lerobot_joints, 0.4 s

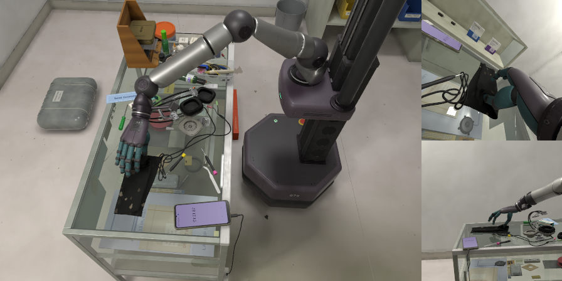R joints -20 61 12 51 56 48 -91, 645 446 779, 5 37 -93, 13 92 37, 58, tips 21 35 125, 21 93 125, 4 123 122, -14 121 116, -35 111 98. Torso joints 470. Camera 385 966 1631, 3 -58 -81, -100 -6 0
{"j1.pos": -19.6, "j2.pos": 60.7, "j3.pos": 11.6, "j4.pos": 51.2, "j5.pos": 55.7, "j6.pos": 47.9, "j7.pos": -91.2, "grip.pos": 61, "thumb_x.pos": 20.9, "thumb_y.pos": 34.9, "thumb_z.pos": 124.8, "index_x.pos": 21.1, "index_y.pos": 93.1, "index_z.pos": 125.3, "middle_x.pos": 4.3, "middle_y.pos": 123.3, "middle_z.pos": 122.1, "ring_x.pos": -14.1, "ring_y.pos": 120.6, "ring_z.pos": 116.2, "little_x.pos": -34.9, "little_y.pos": 111.0, "little_z.pos": 97.8, "t1.pos": 470.2}

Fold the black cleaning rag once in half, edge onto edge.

{"j1.pos": -19.9, "j2.pos": 59.7, "j3.pos": 11.6, "j4.pos": 52.0, "j5.pos": 55.6, "j6.pos": 47.6, "j7.pos": -90.8, "grip.pos": 61, "thumb_x.pos": 21.0, "thumb_y.pos": 34.8, "thumb_z.pos": 124.8, "index_x.pos": 21.1, "index_y.pos": 92.5, "index_z.pos": 126.1, "middle_x.pos": 4.3, "middle_y.pos": 123.3, "middle_z.pos": 122.1, "ring_x.pos": -14.2, "ring_y.pos": 120.8, "ring_z.pos": 116.1, "little_x.pos": -35.1, "little_y.pos": 110.8, "little_z.pos": 97.9, "t1.pos": 470.2}
